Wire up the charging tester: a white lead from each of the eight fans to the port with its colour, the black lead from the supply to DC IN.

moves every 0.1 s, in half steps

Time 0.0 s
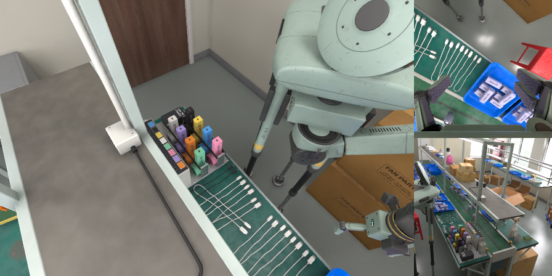C556 R606667276500600500595500468120e670630335

hold
E507490
E522466
E540439
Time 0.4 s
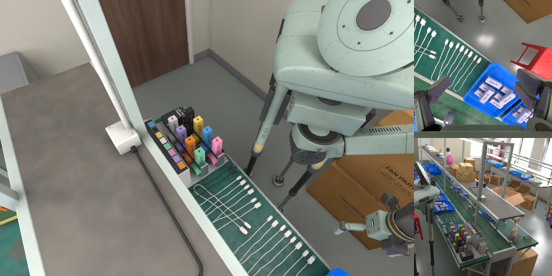C556 R606667276500600500595500468120e670630335

E549425
E544433
hold
hold
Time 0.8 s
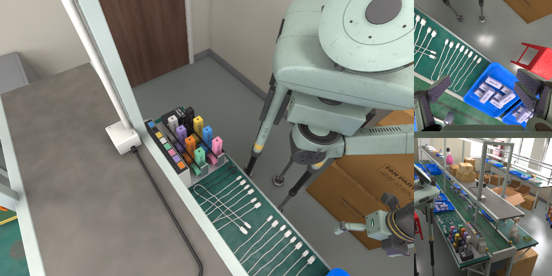C556 R606667276500600500595500468120e670630335

hold
hold
hold
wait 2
Re502508494
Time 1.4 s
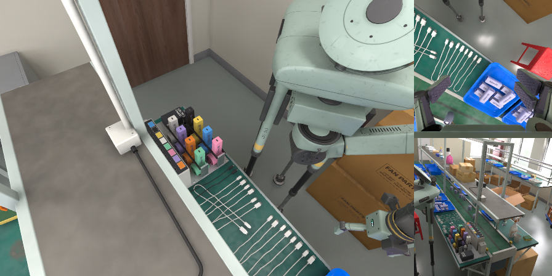C556 R606667276500600500595500468120e670630335

Re508528478
Re511546465
Re509542468
hold
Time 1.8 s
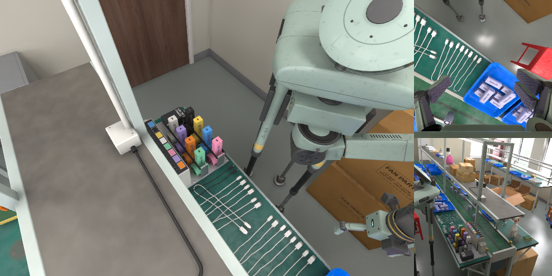C556 R606667276500600500595500468120e671637330

hold
hold
hold
B497501502
B487502510
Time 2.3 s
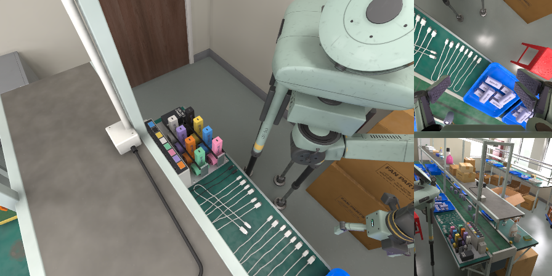C556 R606667276500600500595500468120e672637330

B473505522
B458507534
B447508543
B440509548
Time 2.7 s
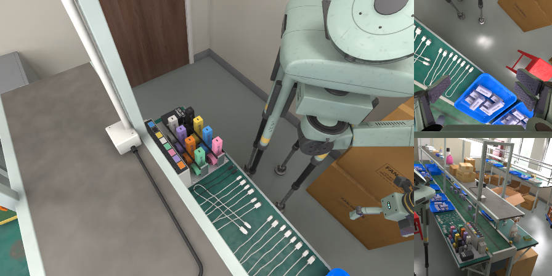C556 R625667290500600500597500477120e685637350

B440509548
B445508545
B455507538
B468505527
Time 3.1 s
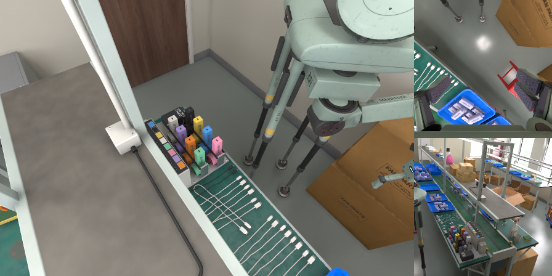C556 R650667315500600500599500490120e702637381

B483503514
hold
hold
hold
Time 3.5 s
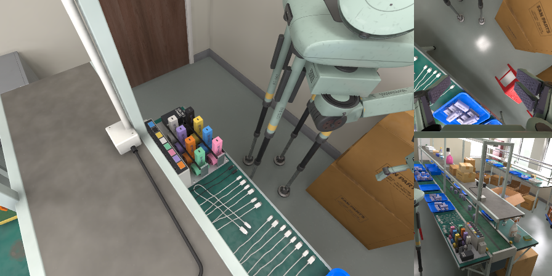C556 R654667319500600500600500492120e704637387

hold
hold
hold
R467510502500484500460
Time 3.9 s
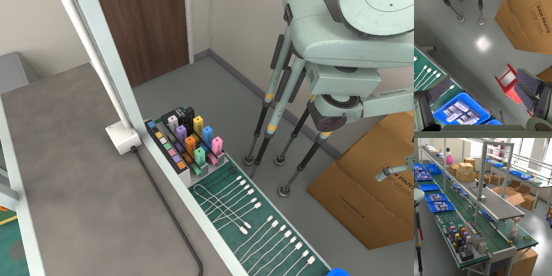C556 R654667319500600500600500492120e704637387

R435520503500468500460
R418526503500462500460
R416526504500460500460e482466466
R419526505500462500460e488486447
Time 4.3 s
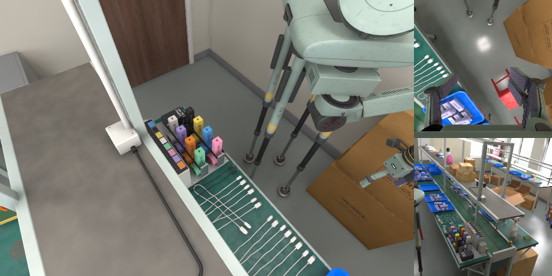C556 R639671320501600500599499516096e701630382

R418526503500462500460e491500430
R416526504500460503460e486498431
R419524507500460503460e482498431
R420524509500462503460e478506422
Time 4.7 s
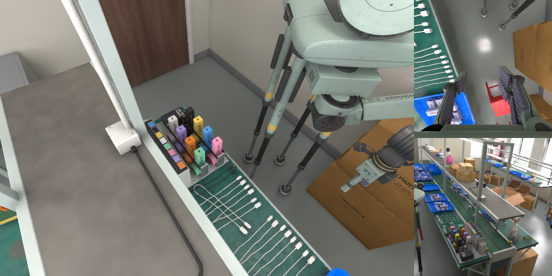C556 R622677321500600500590500544060e698629368

R422526508500462500460e476512413
R421526511500460500465e468514409
R422526515500462503500e462514414
R423526517500462503500e457516415
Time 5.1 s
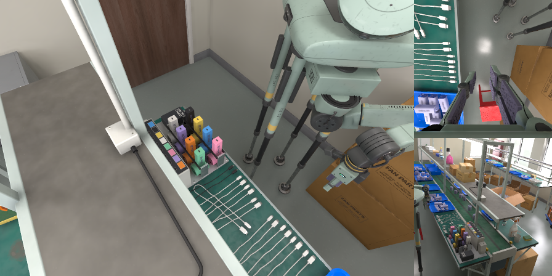C556 R606682323501600500575500566024e691631350

R421528518500460500500e449514411
R421526521500460500500e444506420
R425526523500460503500e442504431
R426526527500460503500e436508430
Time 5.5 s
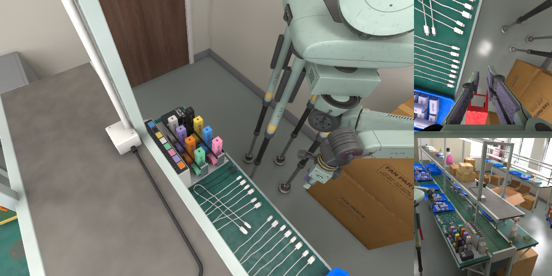C556 R590688327500600500554500584016e680632333

R427528529500460500500e426518423
R428526530500462500500e423526425
R430526534500460503500e421518439
R433526537500460503500e422512448
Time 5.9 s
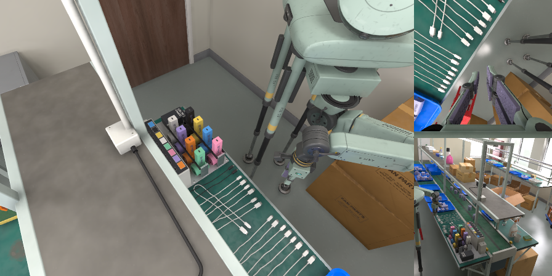C556 R575693334500600500528500596016e663636318

R435526540500462500500e418500456
R436526544500460500500e416494463
R437526546500460503500e412506465
R440526547500460503500e412516468
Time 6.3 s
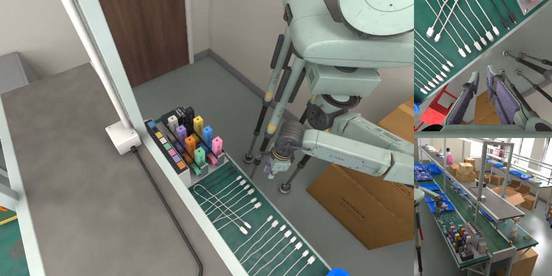C556 R561699343500600500500500600016e645636309

R440528547501462502500e408524469
R443528547500462500500e407510479
R444528549500460500500
R444532549500460500500e408496496
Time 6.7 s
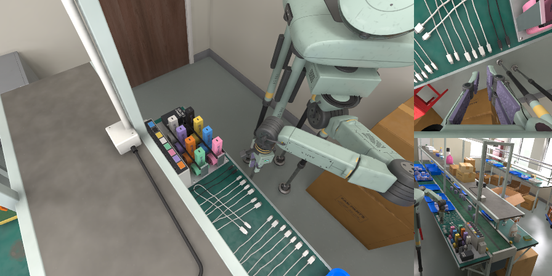C556 R549705353501600500473500596016e625637305

R446538545501462502500e414526491
R451546538500462503500e422534492
R460554534500464503500
R470560527501468502500
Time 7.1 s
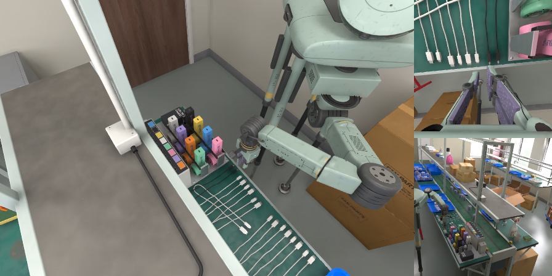C556 R539714361500600500448501585016e608642304

R479560518501476502500
R489540508500486500500
R497514502
hold
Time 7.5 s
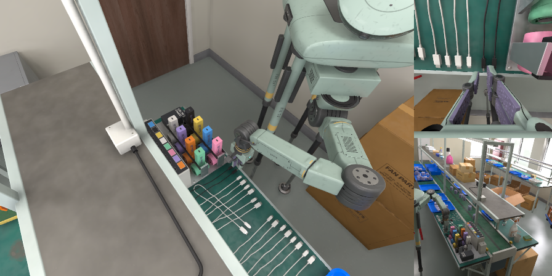C556 R536723363501600500438500579016e602644304

hold
hold
hold
R486516491
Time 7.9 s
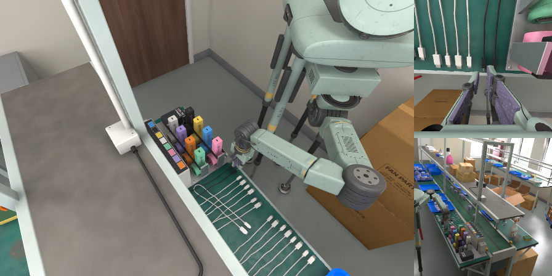C556 R536723363500600500439500579016e602644304

R473532480
R470540480
R479536485
R489530491
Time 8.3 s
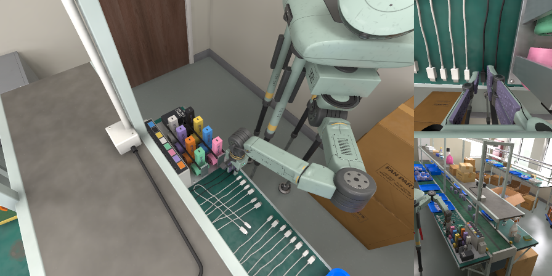C556 R531730360501600500439500579016e599648304

R495524496
R499516498
R500508497
R502504496
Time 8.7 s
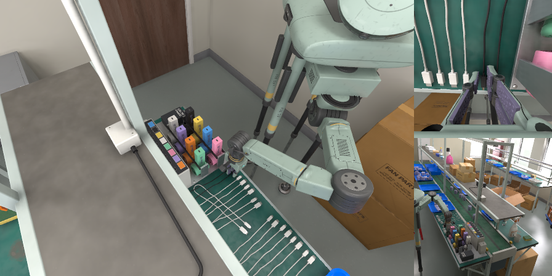C556 R531733359500600500439500579016e598650304

hold
R502502499
R502502499500500500484
hold
R500500500
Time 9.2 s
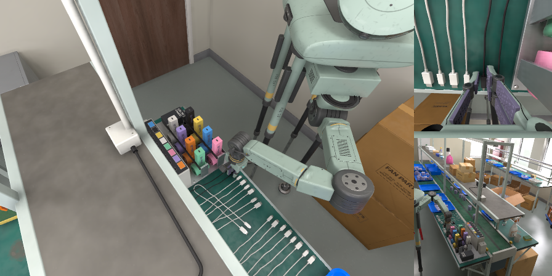C556 R531734359500600500439500579012e599650304

hold
hold
hold
hold
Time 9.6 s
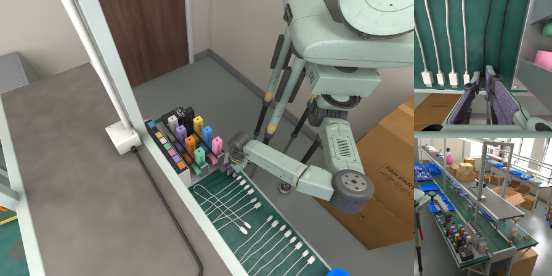C556 R531734359500600500439500579010e599650304

hold
hold
hold
R495454496498500504500
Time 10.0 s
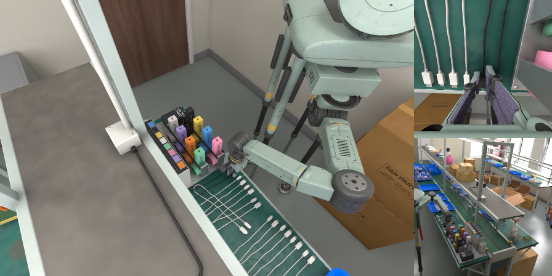C556 R531733359500600500439500579010e599650304

R490408490494500509500
R484386485491500511500
R477386479489500513500
R467390472489502513500e516472505
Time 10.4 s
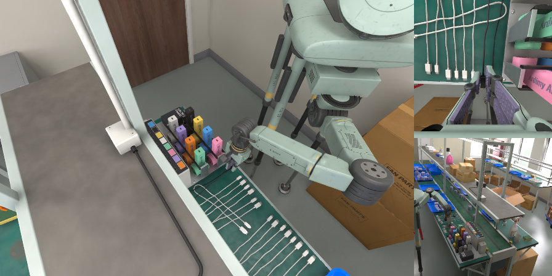C556 R527710355491599493439500579010e604639306

R464392467488502514500e512494499
R460394462487500517500e508486504
R459394461486500518500e504486505
R457396462486500518500e495494504
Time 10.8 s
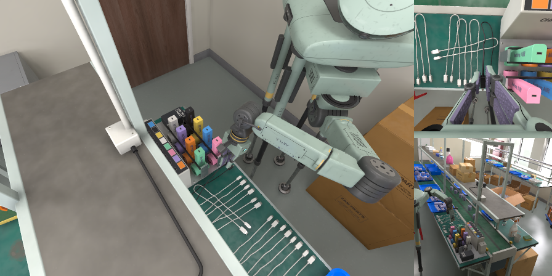C556 R519688348480597485440500580010e606636306

R456396460486500518500e495486506
R459392461487500517500
R462392466487502517500
R465388469486502518500e493476510
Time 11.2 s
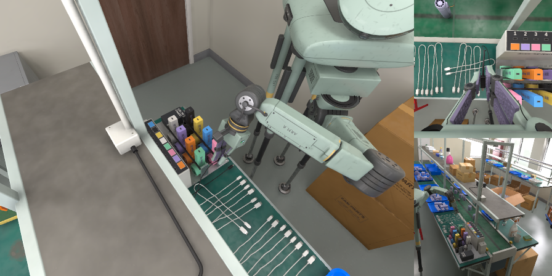C556 R511666340469592477440500580010e606631308

R471390474486500518500e483490507
R477388479486500518500e488480511
R483384483486500518500e499464518
R486382488486500518500
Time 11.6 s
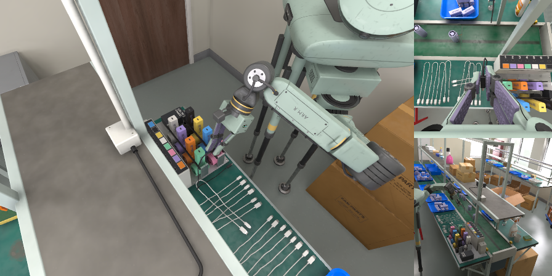C556 R506642336457585468440500580010e604626311

R489384491487500517500
R491384491487500517500e501460524
R492380493486502518500e483478517
R492380493486502518500e481480519
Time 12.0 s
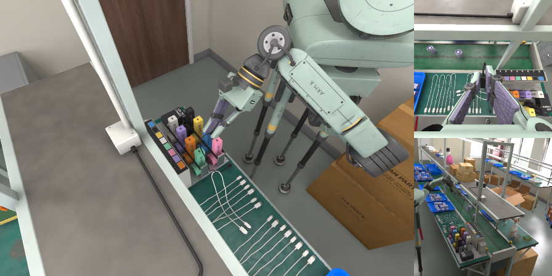C556 R505618335447576462441500581010e603618316

R491384491487500517500e489468525
R491382491487500519500e492462530
R494386495487500519500e478476524
R495396494487500517500e461490518
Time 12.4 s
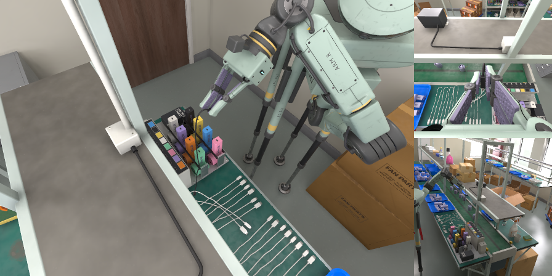C556 R503594333439566456441499581010e599612321

R494408492488500514500e454496519
R492422493489500513500e456498517
R495436496493500510500e460500517
R496462498e475500511
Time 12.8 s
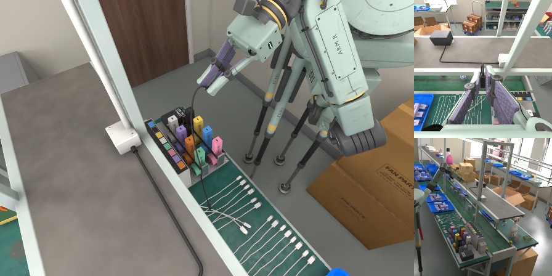C556 R502578332434558453442500581010e590612325

Re491502504
R499500498498498501500
hold
hold
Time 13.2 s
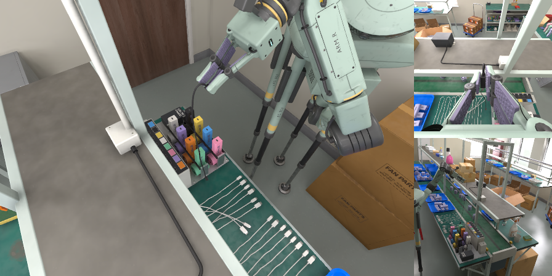C556 R502578332434557452441500581010e589612326

hold
hold
hold
hold
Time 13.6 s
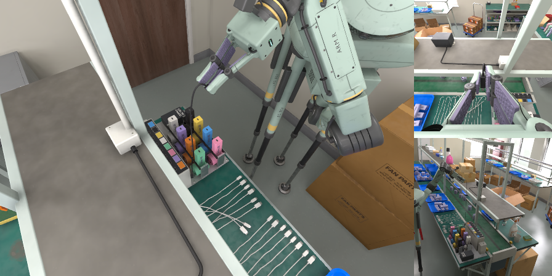C556 R502578332434557452441500581010e589612326

hold
hold
hold
hold
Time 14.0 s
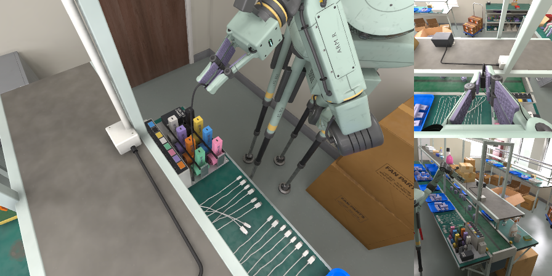C556 R502578332434557452441500581010e589612326

hold
hold
hold
hold
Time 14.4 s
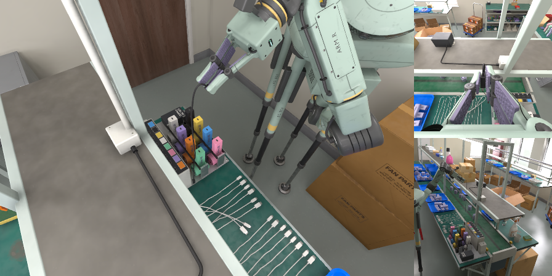C556 R502578332434557452441500581010e589612326

hold
hold
hold
hold
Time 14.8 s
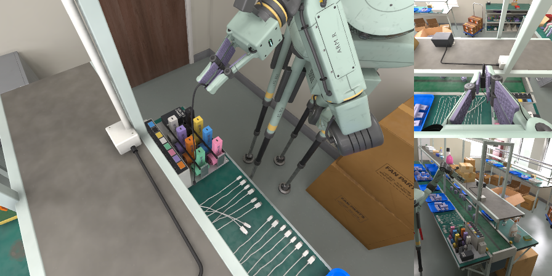C556 R502578332434557452441500581010e589612326

hold
hold
hold
hold
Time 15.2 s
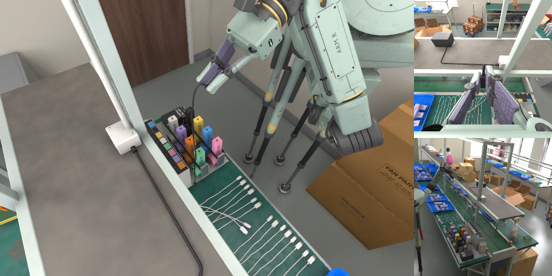C556 R502578332434557452441500581010e589612326

hold
hold
hold
hold
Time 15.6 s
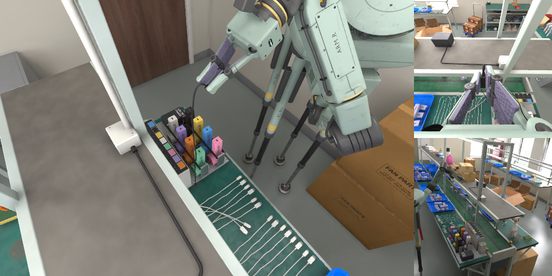C556 R502578332434557452441500581010e589612326

hold
hold
hold
hold
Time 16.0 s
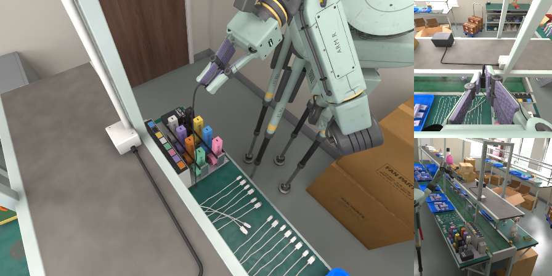C556 R502578332434557452441500581010e589612326

hold
hold
hold
hold
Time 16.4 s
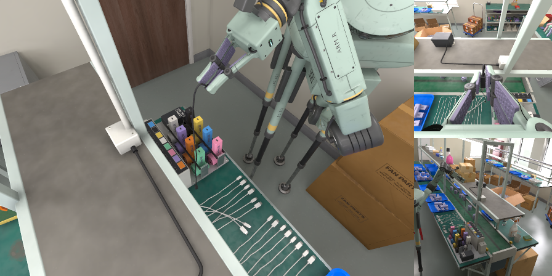C556 R502578332434557452441500581010e589612326

hold
hold
hold
hold
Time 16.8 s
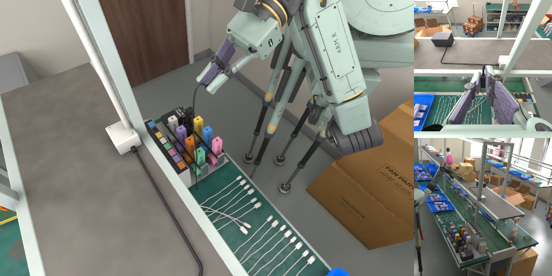C556 R502578332434557452441500581010e589612326

hold
hold
hold
hold
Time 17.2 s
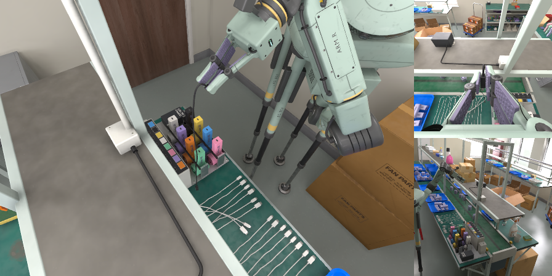C556 R502578332434557452441500581010e589612326

hold
hold
hold
hold
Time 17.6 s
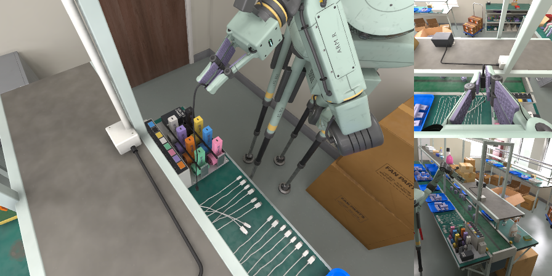C556 R502578332434557452441500581010e589612326

hold
hold
R521506515498500501500
R542514526496500505500
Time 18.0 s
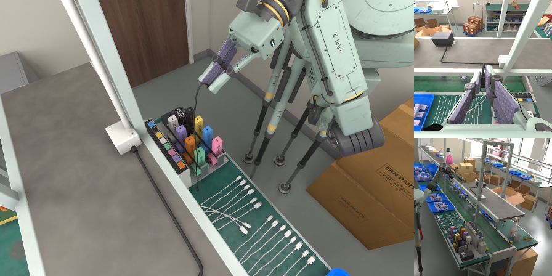C556 R505579334433556451441500581010e590612325

R555518534496500505500
R555520534498500504500
R552520534498500504500
R551518532497500502500e541498488
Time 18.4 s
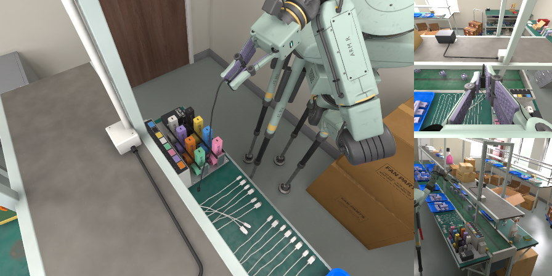C556 R516583341431552450441500581010e596615321

R552518534497500502500e551490492
R553518535498500504500e561486495
R552518537498500504500e549492496
R551518532498500504500e549492499
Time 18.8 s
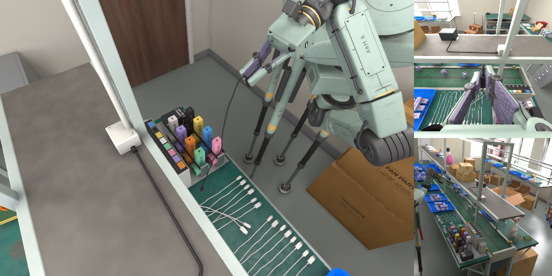C556 R527586348429549449441500581010e607613319

R551520532497500502500e552490499
R547524530497500502500e557488503
R535534524e552496499
R518552514e536510491
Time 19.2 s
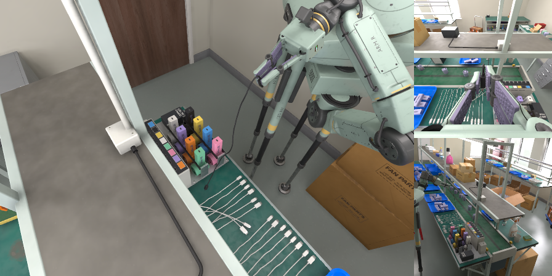C556 R535593354428546448441500581010e618611319

R497572500e513526481
R479588488503500498500e500538473
R469602481505500496500e495546469
R465604479504500495500e493546470
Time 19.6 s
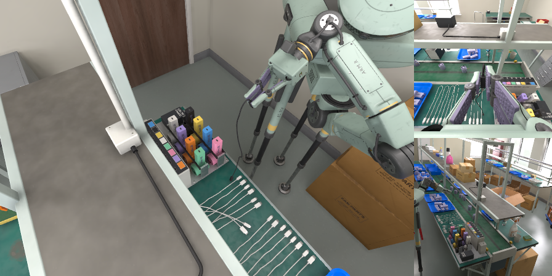C556 R531612351429548448441500581010e619618314

R462608478504502495500e494546472
R462608478504502495500e494546475
R462610478504500495500e492546476
R463610480e492544479
